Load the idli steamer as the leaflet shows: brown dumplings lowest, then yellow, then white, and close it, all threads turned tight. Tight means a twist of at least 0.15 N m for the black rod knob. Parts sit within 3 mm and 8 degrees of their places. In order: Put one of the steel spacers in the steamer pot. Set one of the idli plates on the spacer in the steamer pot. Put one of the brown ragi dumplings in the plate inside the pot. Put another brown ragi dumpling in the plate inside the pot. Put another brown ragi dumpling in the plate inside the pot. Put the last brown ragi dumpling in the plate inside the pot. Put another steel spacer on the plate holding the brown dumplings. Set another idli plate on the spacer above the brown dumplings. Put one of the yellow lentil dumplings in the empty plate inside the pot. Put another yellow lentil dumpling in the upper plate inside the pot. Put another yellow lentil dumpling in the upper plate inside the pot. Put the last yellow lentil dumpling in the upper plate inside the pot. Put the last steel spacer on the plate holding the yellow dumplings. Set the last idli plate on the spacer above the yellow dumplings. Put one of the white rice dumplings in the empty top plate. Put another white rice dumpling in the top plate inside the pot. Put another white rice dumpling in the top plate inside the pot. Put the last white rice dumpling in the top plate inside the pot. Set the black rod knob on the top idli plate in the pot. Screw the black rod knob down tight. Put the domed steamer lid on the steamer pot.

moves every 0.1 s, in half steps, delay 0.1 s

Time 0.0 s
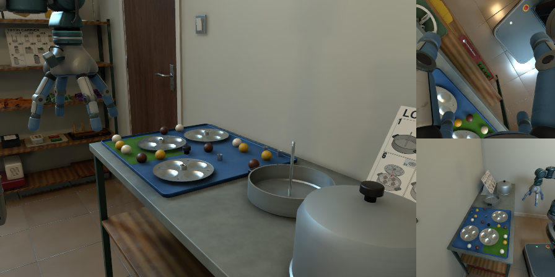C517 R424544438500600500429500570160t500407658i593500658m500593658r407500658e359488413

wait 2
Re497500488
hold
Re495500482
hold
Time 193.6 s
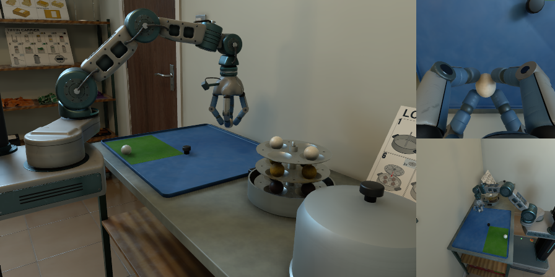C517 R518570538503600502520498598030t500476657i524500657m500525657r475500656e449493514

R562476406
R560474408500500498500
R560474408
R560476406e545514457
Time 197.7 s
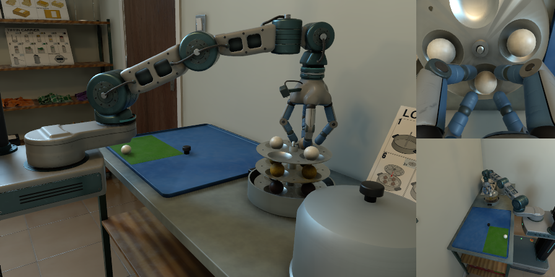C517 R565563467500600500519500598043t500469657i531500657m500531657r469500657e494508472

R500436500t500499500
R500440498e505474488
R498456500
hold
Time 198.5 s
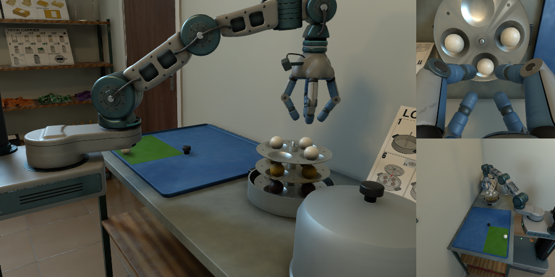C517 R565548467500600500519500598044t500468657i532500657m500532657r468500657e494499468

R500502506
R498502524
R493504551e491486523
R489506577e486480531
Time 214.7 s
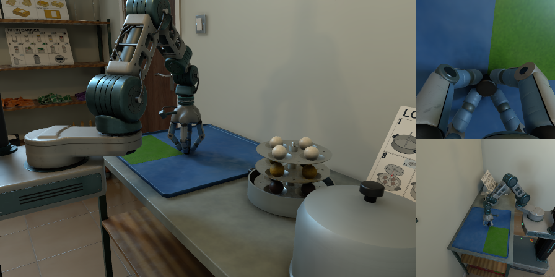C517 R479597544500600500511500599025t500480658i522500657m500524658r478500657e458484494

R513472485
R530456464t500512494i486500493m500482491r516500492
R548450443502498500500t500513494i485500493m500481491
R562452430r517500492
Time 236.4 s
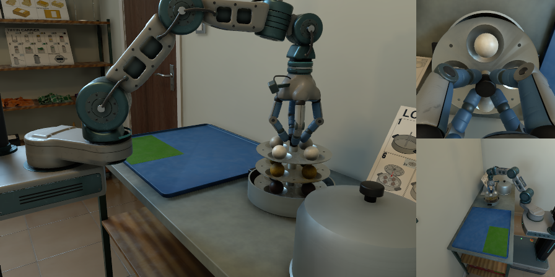C517 R554560457500600500519500598025t500479658i521500657m500523657r477500657e483487447

R500500500500612502500
R500500500500612500500
R500500500500612500500
R500500500500612500500e500498504
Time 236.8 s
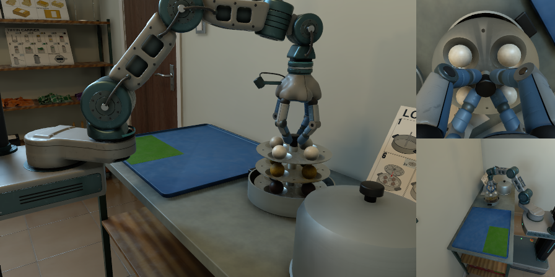C517 R554560458500600500585500553025t500479658i521500657m500523657r477500657e483486450

R500500498500612500500
R500500498500612500500
R500500498500612500500
R500500498500612500500
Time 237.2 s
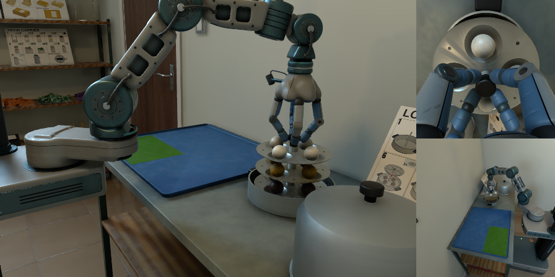C517 R554560458500600500597500475025t500479658i521500657m500523657r477500657e483485451

R500500498500612500500
R500500498500612500500
R500500498500612500500
R500500498500614500500
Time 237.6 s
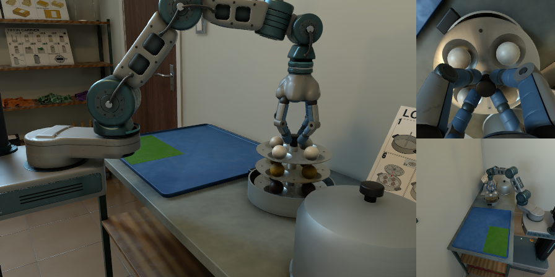C517 R554560458500600500548500412025t500479658i522500657m500523657r478500657e483484454

R498500498500614500500
R498500498500612500500e496496506
R498500498500612500500
R498500498498612500500
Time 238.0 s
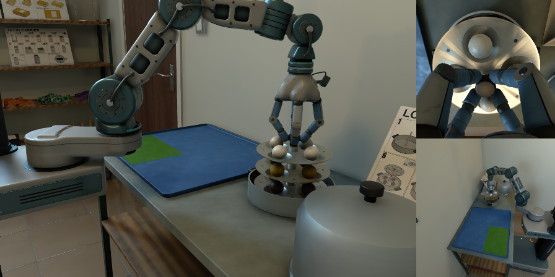C517 R555560458500600501469501405025t500479658i521500657m500523657r477500657e483484456

R498500498498612500500
R498500498500612500500
R498500500500612500500
R498500500498588500500
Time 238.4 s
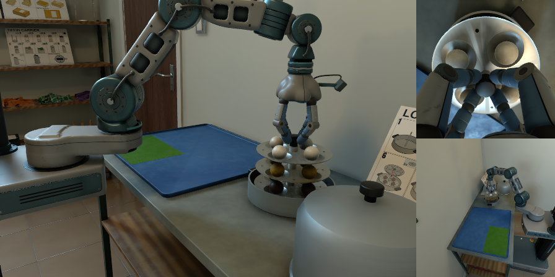C517 R555560458501600501409501458025t500479658i521500657m500523657r477500657e483484459

R498500500498544500500t500515493i481499490m499479489r521499490
hold
hold
Rt500512495i485499493m499484493r516499493
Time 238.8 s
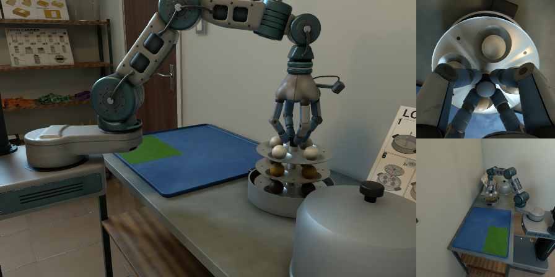C517 R555560457501600500401501487025t500478658i522500657m500523657r477500657e483484461

Rt500504499i495500498m500495498r506500498
Rt500499500i501500500m500501500r499500500
Rt500497500i503500500m500503500r497500500
Rt500495500i505500500m500505500r495500500
Rt500493499i507500500m500507500r494500500
R500500500500500500500i504500500m500504500r496500500
Rt500498499
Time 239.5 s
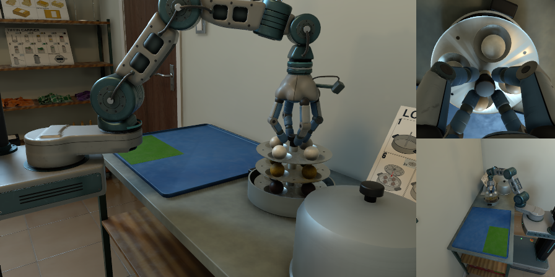C517 R554560457501600500401500486036t500473658i526500657m500527657r472500658e483484461

R500500500500492500500
R500500500500456500500t500501500r501500500
R500498500500416500500
R500498500500394500500
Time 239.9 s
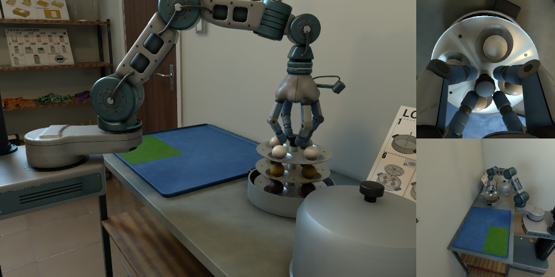C517 R554560457501600500403500474040t500471657i529500657m500529657r470500658e483484461

R500500500500390500500e501500480
R500500500500390500500
R500500498502390500500
R500500502502388500500
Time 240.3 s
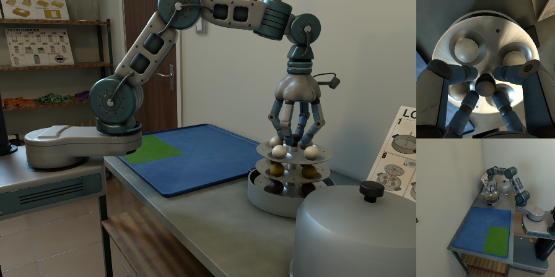C517 R554560457501600500450500413040t500471657i529500657m500529657r471500658e483484457

R500500502500390500500
R500500500500390500500
R500500500500390500500
R500500500500390500500
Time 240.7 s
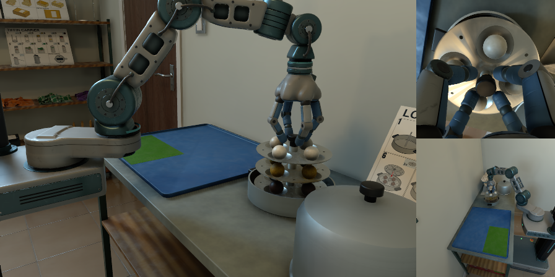C517 R554560458501600500528500404040t500471657i529500657m500529657r471500658e483484455

R500500500500390500500
R500498500500390502500
R500498500500390500500
R502500500500390500500
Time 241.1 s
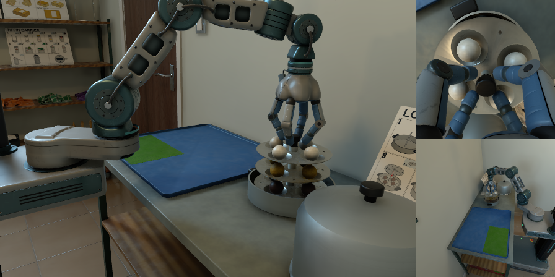C517 R554560458500600501589500454040t500471657i529500657m500529657r471500658e483485453

R500500500500390500500e503506484
R500500500500390500500
R500500498500390500500
R500500500500390500500
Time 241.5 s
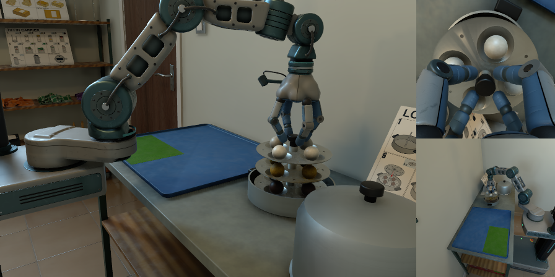C517 R555560458500600500595500532040t500471657i529500657m500529657r471500658e484486450

R500500502500390500500
R500500500500390500500
R500500500500390500500
R500500500500390500500
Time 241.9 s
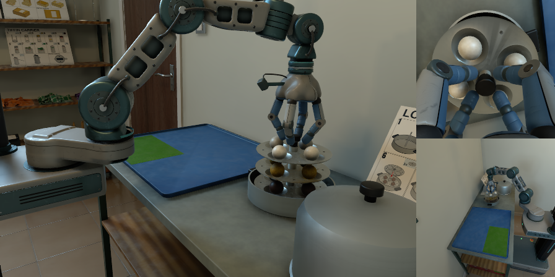C517 R554560458500600500543500590040t500471657i529500657m500529657r471500658e484486448

R500498500500390500500
R500498500500390500500
R500500502500390500500
R500500500500390500500e499508490
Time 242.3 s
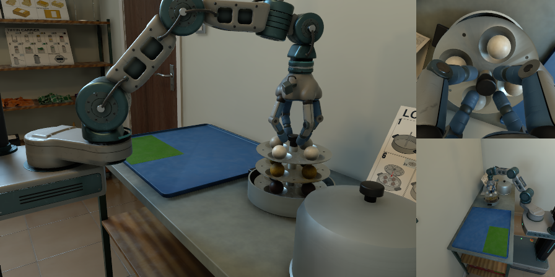C517 R555560458500600500464500593040t500471657i529500657m500529657r471500658e484487447

R500500500500398500500
R500500500500434500500
R500500502
hold
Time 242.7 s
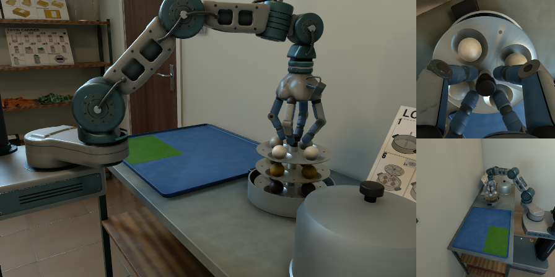C517 R555560458500600499414500551040t500471657i529500657m500529657r471500658e484489446

hold
Rt500504500i496500500m500495500r505500500
hold
Rt500505500r506500500
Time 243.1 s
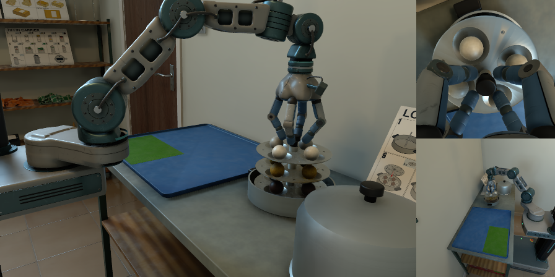C517 R555560458500600499413500549038t500472657i528500657m500529657r472500658e484489446

Rt500505500i496500500m500495500r506500500
Rt500505500i496500500m500495500r506500500
Rt500499500i499500500r501500499
Rt500504498i493500497m500493497r509500496
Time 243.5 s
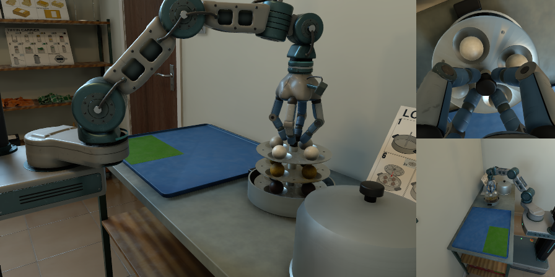C517 R555560458500600499413500549028t500477658i524500658m500524658r478500659e484489446

Rt500514493i480500489m500480489r522500488
Rt500522488i468500481m500469481r533500480
Rt500523487i467500479m500467478r535500477
Rt500522488m500468479r534500478
Rt500521488
R500498500500506500500
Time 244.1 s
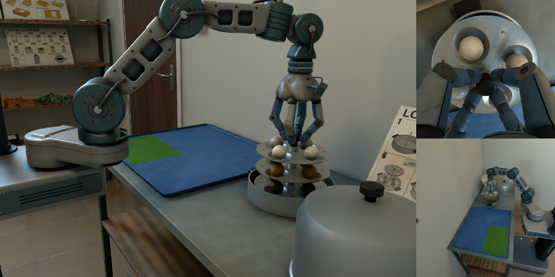C517 R555560458500600499413500549024t500479656i522500656m500522657r479500657e484489446

R500498500500544500500
R500500500500586498500
R500500500500606498500
R500500500500610500500
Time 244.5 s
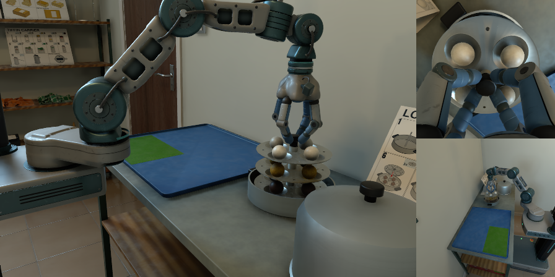C517 R555560458500600500440501580024t500479656i522500656m500521657r479500657e484488446

R500500500500610502500e502500504
R500500500500610502500
R500500500498610500500
R500500500498610500500
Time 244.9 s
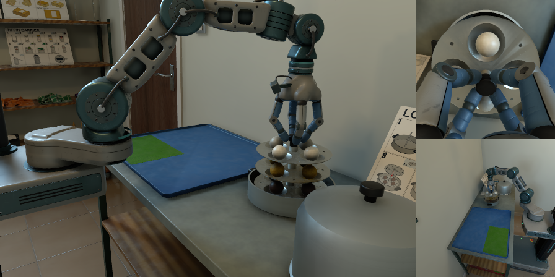C517 R555560458500600500515500599024t500479656i522500656m500521657r479500657e484487447

R500502500500610500500
R500502502500610500500
R500502502500610500500
R500502502500610500500e500498504
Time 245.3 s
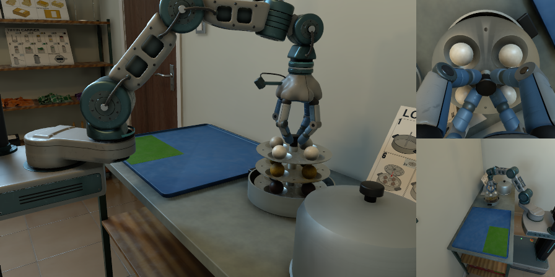C517 R555560457500600500582500557024t500478656i522500656m500521657r479500657e484486449

R500502502500610500500
R500502502500610502500
R500502502500610500500
R500504502500610500500
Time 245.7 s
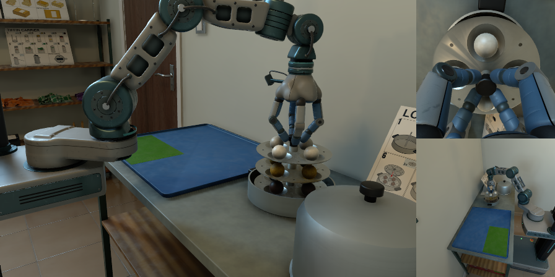C517 R554560457499600500598501481024t500479656i522500656m500521657r479500657e484485451

R502504502500610500500
R502504502500610500500
R502504502500610500500
R502504502500610500500
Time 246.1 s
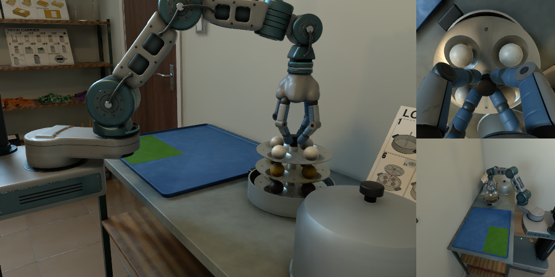C517 R554560457500600500554500416024t500479656i522500656m500521657r479500657e483484454

R502504502500612500500
R502504502500604498500e498498504
R502504502500566498500
R502504500500526500500
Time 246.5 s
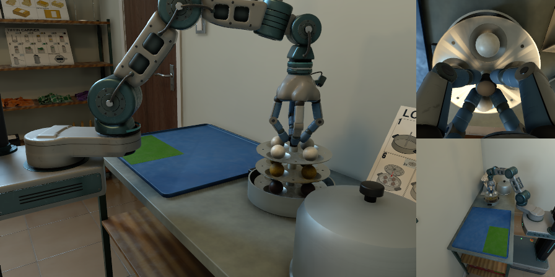C517 R554561458501600500483500401024t500479656i522500656m500522657r479500657e483484456

hold
hold
R502504502500542500500
R502506502500578500500
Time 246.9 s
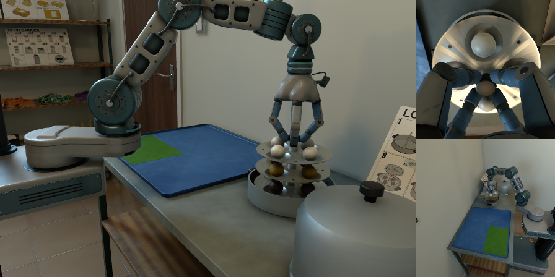C517 R554561458500600500475500403024t500479656i522500656m500522657r479500657e483484456

R502504500500562500500
R502504500
hold
hold
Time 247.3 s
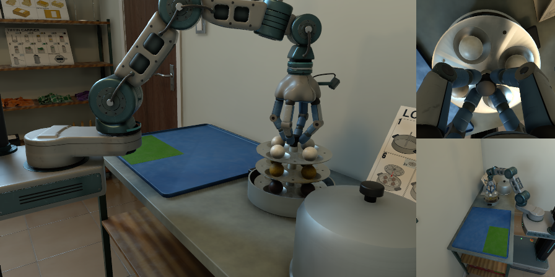C517 R554561458500600500443500418024t500479656i522500656m500522657r479500657e483484458

R502504500500544498500
R502506500500578498500
R502506500500562500500
R502504500500526500500
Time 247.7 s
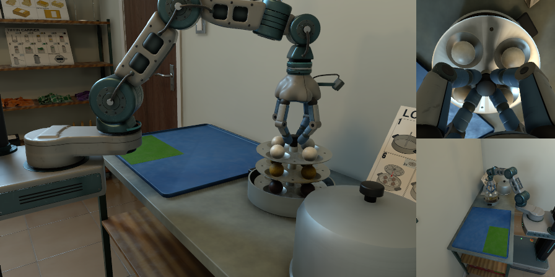C517 R554561458501600500420501441024t500479656i522500656m500522657r479500657e483484459

hold
R502504500500502500500
hold
Rt500520489i468499480r534499477
R502506500500524500500
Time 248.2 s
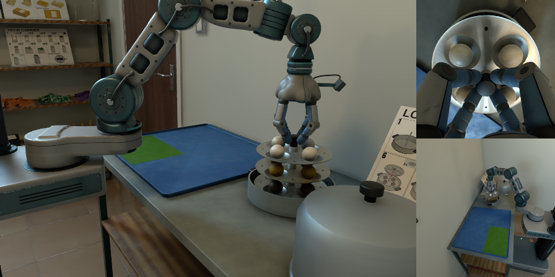C517 R554561458500600500416500445024t500479656i522500656m500522657r479500657e483484459

R502506500500564500500i468499480m500467478r534499477
R502506500500572500500i468499480r534499478
R502504500500542500500
R502504500500514500500
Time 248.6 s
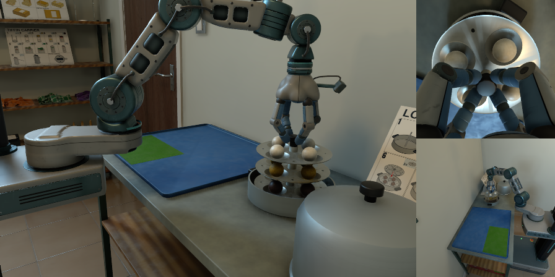C517 R554561458500600500403500474024t500479656i522500656m500521657r480500657e483484460

hold
hold
R500500500500500500500
hold
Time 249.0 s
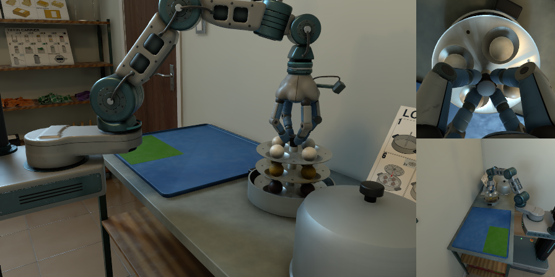C517 R554561458500600500402500479024t500479656i522500656m500521657r480500657e483484460

hold
Ri468499480r534499478
Rt500512494i479499489m500479488r522499488
Rt500502499i496500498m500496498r504500498
Rt500498500i502500500m500502500r498500500
Rt500496500i504500500m500504500r496500500
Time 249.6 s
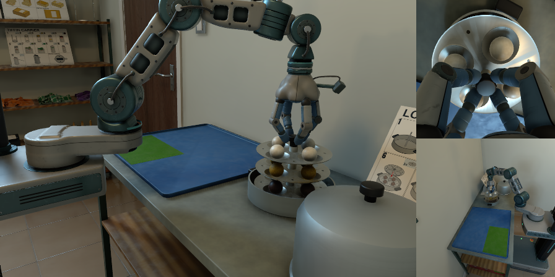C517 R554560458500600500402500479026t500477656i524500657m500523657r478500657e483484460

Rt500492500i508500500m500508500r490500500
Rt500488500i512500500m500512500r486500499
Rt500492501i508500501m500509501r490500500
Rr495500500
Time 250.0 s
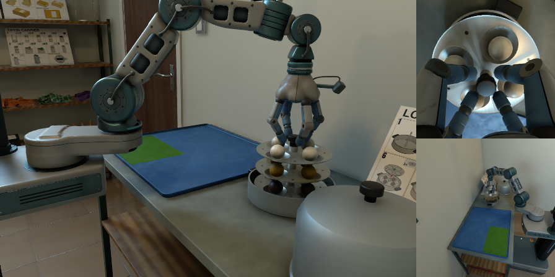C517 R554561458500600500402500479045t500468657i533500657m500532657r468500657e483484460

R500492500
R502474500500502500500
R503458488500502498500
R503452460500500496500
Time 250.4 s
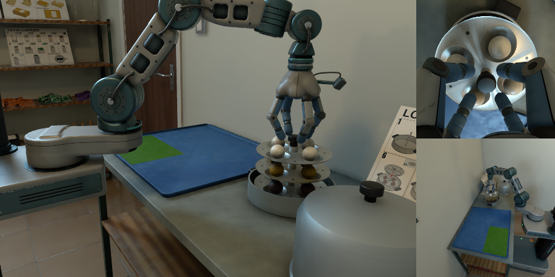C517 R555557458500600500402500480050t500466657i535500658m500535658r465500657e483484460

R507456429499498492500
R510468409499498490500
R512478401497496488500
R511484395497496486500
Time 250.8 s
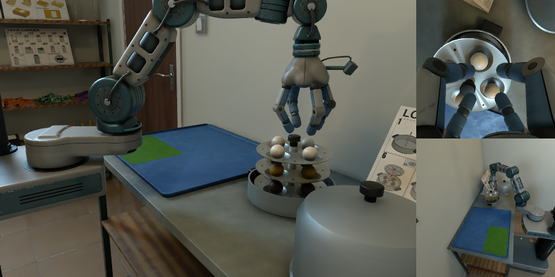C517 R556549443506600499402506479050t500466657i535500658m500535658r465500657e481483454

R511486395495496484500
R509488395493496484500
R511490397493496484500
R511490397493496484500
